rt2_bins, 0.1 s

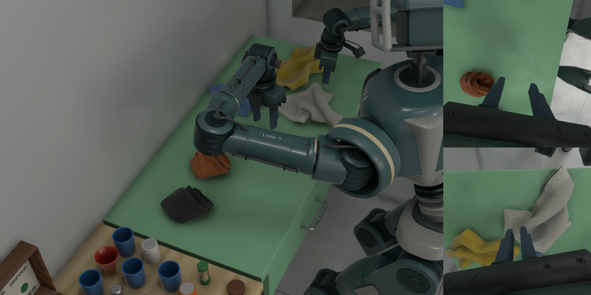R 418 -236 871, 13 1 -99, -41 91 -4, 13. L 401 89 944, -1 1 -100, -100 0 1, 45. Base. Camera -479 1181 2174, 51 -52 -68, -77 -63 -8

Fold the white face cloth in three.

0 128 128 128 130 128 117 225 128 128 128 128 128 128 150 128 128 128
